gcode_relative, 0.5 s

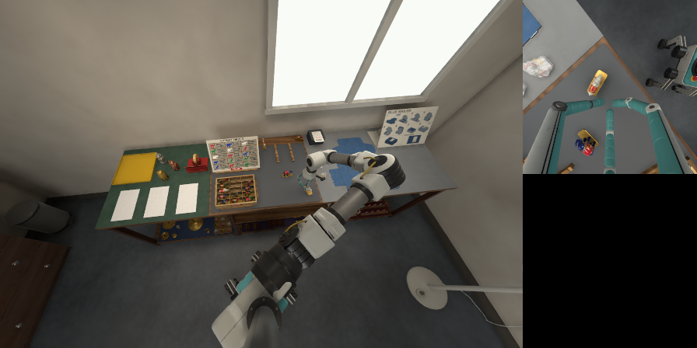R 235 -637 109, 0 0 -100, 29 96 0, 14, tips 0 -18 200, 10 6 200, -10 6 200. Base. Head -44 58. Camera 38 -61 1141, 38 -36 -85, -69 -72 0

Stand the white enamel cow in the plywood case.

G91 G1 X-19.7 Y-28.2 Z0.5 A0.0 B0.0 C-0.5 S14.2
